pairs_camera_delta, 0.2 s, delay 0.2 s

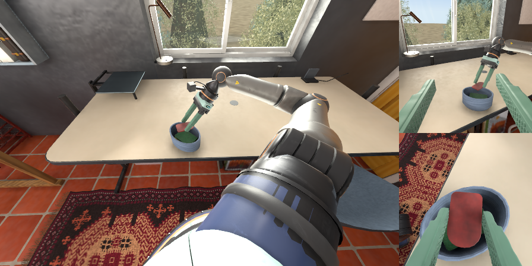R -56 -37 557, -58 67 46, -31 -71 63, 44. L -320 53 179, 48 -61 63, 87 28 -40, 80. Camera 885, 0 -66 -75

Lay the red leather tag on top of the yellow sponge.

R: position x=-4 y=+31 z=+34 rotation rx=+0.0 ry=+0.3 rz=+0.4 grip=-13 | L: position x=+0 y=+0 z=+0
